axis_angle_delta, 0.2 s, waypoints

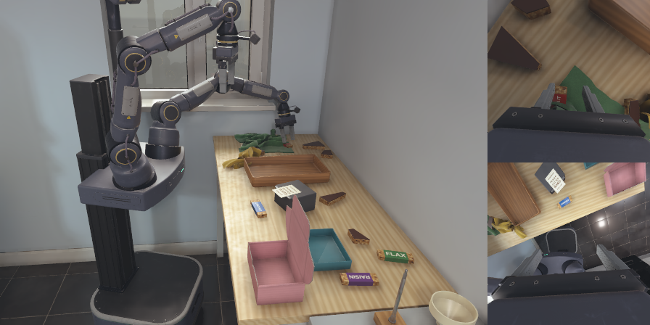R 421 -145 472, 0 0 -100, 0 -100 0, 110. L 612 494 58, 25 -21 -94, -64 -76 0, 54. Base. Camera 668 -1273 736, -15 89 -42, 98 17 3

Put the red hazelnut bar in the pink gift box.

right position: 0.0 -0.1 0.0; rotation: 0.71 -0.71 0.01 0.1
left position: -0.8 1.5 -0.3
base: 0.0 0.1 0.0
